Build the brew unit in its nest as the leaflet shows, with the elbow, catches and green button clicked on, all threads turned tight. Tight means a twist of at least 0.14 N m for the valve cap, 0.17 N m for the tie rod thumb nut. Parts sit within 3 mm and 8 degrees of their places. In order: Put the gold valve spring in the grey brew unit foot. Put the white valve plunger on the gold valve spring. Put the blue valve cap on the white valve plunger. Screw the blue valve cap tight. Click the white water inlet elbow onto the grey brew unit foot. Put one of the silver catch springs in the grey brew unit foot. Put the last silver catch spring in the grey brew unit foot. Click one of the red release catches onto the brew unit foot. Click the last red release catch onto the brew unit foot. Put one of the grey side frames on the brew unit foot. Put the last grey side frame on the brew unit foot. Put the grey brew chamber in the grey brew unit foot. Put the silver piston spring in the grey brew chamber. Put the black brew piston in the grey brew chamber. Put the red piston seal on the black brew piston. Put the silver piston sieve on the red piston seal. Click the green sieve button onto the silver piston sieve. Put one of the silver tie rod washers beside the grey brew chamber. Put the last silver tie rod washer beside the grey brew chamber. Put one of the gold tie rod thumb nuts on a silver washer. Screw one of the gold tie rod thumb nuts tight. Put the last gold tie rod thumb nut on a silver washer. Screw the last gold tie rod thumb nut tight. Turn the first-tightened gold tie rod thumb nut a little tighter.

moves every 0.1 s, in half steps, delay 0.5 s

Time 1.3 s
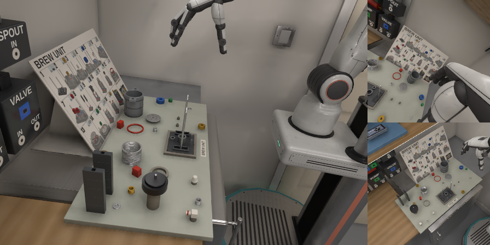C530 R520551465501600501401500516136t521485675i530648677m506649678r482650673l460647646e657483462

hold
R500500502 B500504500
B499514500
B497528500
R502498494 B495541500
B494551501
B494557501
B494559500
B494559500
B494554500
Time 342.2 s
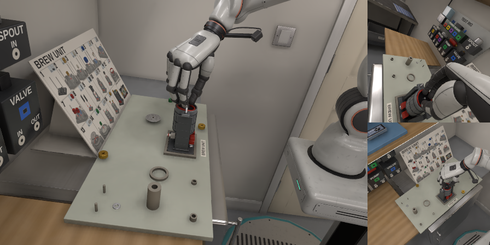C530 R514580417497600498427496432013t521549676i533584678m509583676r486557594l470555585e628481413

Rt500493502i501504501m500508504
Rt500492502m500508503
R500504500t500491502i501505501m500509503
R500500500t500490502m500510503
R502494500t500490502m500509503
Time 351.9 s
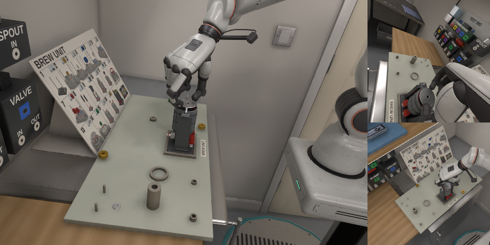C530 R514583417500600500433500426027t523533655i523600657m509563594r486558584l469558576e624482414

hold
hold
Rt500502499i500498499
Rt500501500i500499500
Rt500499500i500501500
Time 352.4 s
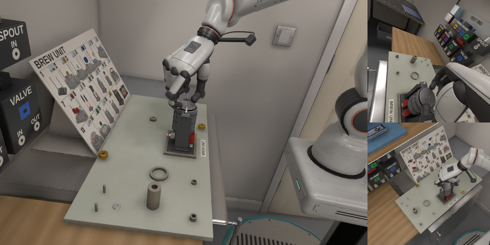C530 R513585417500600500433500426027t523533655i523599657m509563594r486558584l469558576e623482414

Rt500498500i500502500
Rt500497500i500503501
Rt499497501i499503503
Rt500498502i499503504
Ri499503504
Rt500499501i499504503
Ri499505503
R500502502
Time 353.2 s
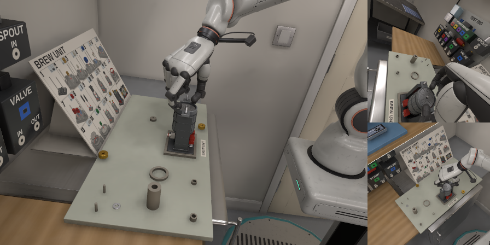C530 R514585417500600500433500426030t523531655i523601657m509563594r486558584l469558576e623482414

Ri499506503
R500498500
R502484502
R500470508t500500501i499504501m500500501r500500501
R494470540500496500500i500498498m500499505r500500503l500499502
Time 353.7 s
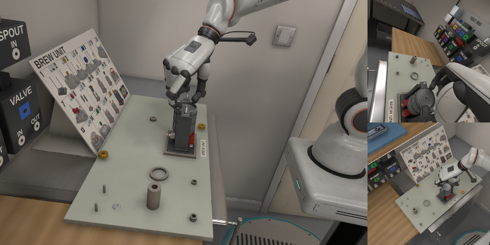C530 R514584417500600500433499426032t523529657i523601660m509563594r486558584l469558576e623482414

R488488575502494500500t500501500i501497497m500499507r500499507l500500504
R485516597500494498500i501497498m500499508l500500504
R485536605500494498500m500500506r500498504l500500504
R483548607500494500500r500500503
R483550607500492500500l500500502
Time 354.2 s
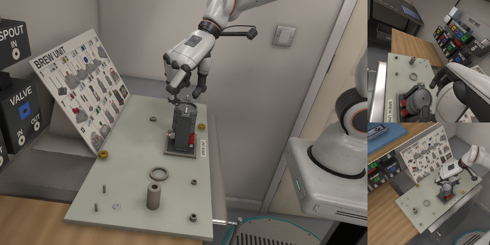C530 R513579421500600500434500425034t523529658i522606661m509563596r486558585l469557577e623482415

R485548605502492500500m500500501l501499502
R483548605502494500500r500500501
R485546603502494500500
R485546601502494500500l501499501
R485544599502494502500
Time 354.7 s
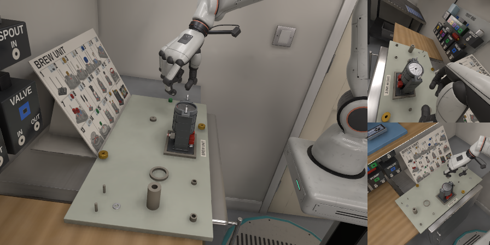C530 R508588449500600499439499421031t523530657i523603659m509562605r486557593l469557582e607488428

R487544593502494502500
R488540579502496500500
R491536563502496500500
R494528538
R497522518
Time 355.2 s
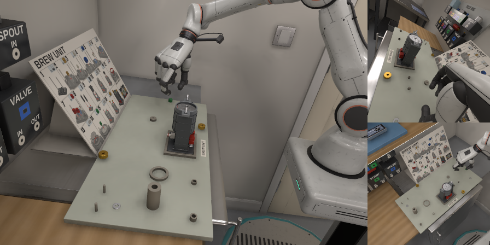C530 R504602477500600499444499417031t523530657i523603659m509562605r486557594l470555584e593502446

R500510504
hold
R502496498
hold
hold
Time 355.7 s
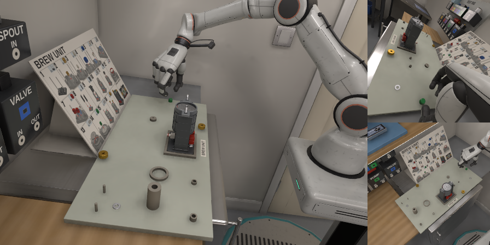C530 R502611492501600499446499416031t523530657i523603659m509562605r486557594l470555584e586514457

hold
hold
R500496496
hold
R502498498
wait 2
R502516500t501503497i501497497
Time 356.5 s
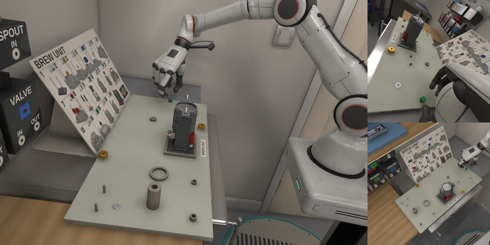C530 R501612492500600500446500416031t523530657i523603659m509562605r486557594l470555584e586514456

R502534500t501509497i501492497
R502540498t500501500i500499500
R502532498t500502499i500498499m500500497r500501497l500501498
R502518498i500495500m499500500r500501500l500500501
Rt501507499i501493499m500500501r500500501l500500501
Rt501503499i501498499m500500501r500500501l500500501
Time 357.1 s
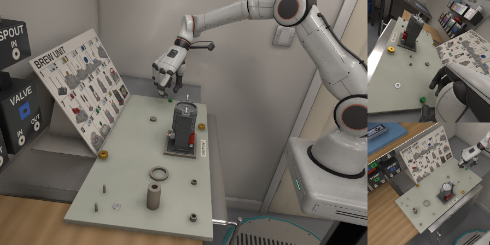C530 R502614492500600499446500416029t523532656i523601658m509562605r486557594l470555584e586515457

Rt501504499i501498498m501500496r500500496l501500496
Ri500498499
Rt500502500m500500495r500500496l501501496
Rm500500495r500500496l501501496
Rt500498501i500501501m500500505r500500504l500500504
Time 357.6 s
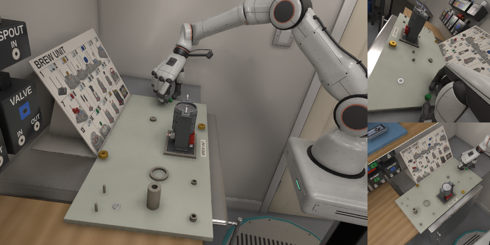C530 R501620492500600499446500416019t524538654i524594657m509562605r486557594l470556585e585517458

Rt500501500i500498500m500500505r500500504l500499504
Rt500504501i500496501m500500506r500500505l500499505
hold
Rt500504500i500496500
Rt500503500i501495500
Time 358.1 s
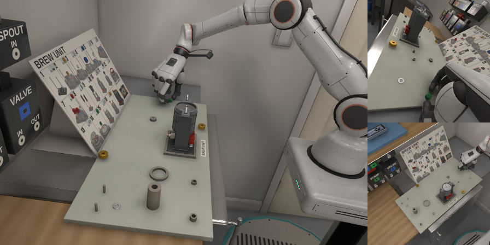C530 R502620492500600500446500416015t524541654i524592656m509562598r486557588l470557579e585517458

Ri501495500
Rt500502500i500495500
Rt500503500i500495500
Rt500503500i500495500
Rt500504500i501495500
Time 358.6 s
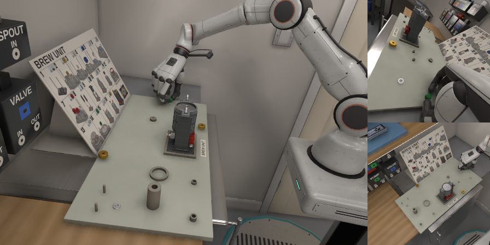C530 R501620492500600500446500416009t524545655i525589657m509561605r486557594l470555584e585517458

Rt500501499i500498499
Rt501503498i501497498m500500497r500500497l500501497
R504496498t501505497i501495496m500499495r500500496l501500496
R504478492i501495497r500500496l501501496
R505458482t500506498i501494498m500500495r500500496l501501496
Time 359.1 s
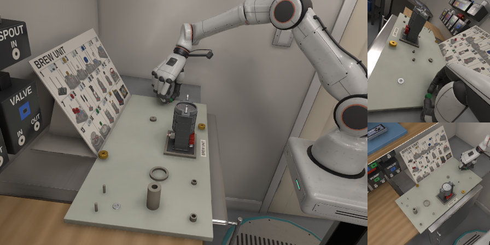C530 R501620492500600499446500416003t524548655i525583657m509561605r486557594l470555584e585517458

R510440451m500500495r499500496
R514432419r499500496l500501497
R517426399m500500496r500501496l500501497
R519428393m500500496r500501496l500501497
R519430391
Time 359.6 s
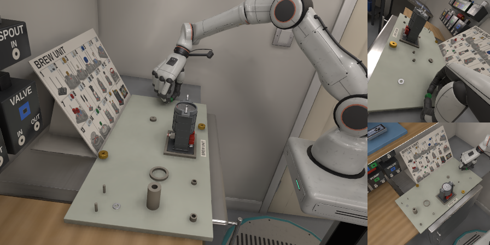C530 R502617491500600500446500416001t525548654i526581656m509561600r486557589l470556580e586514456

R519432393m500501497r500501497l500501497
R519432393
R519432391m500502498r500502498l500501498
R519430389
R519432391m500502498r499502499
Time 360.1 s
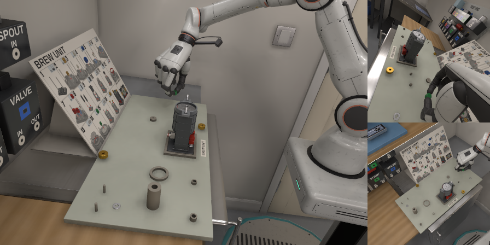C530 R505599468500600501446500416001t524549654i526581657m509561593r486558583l469558575e598496438

R519438391
R519454397
R514496419
R510538449
R505550478
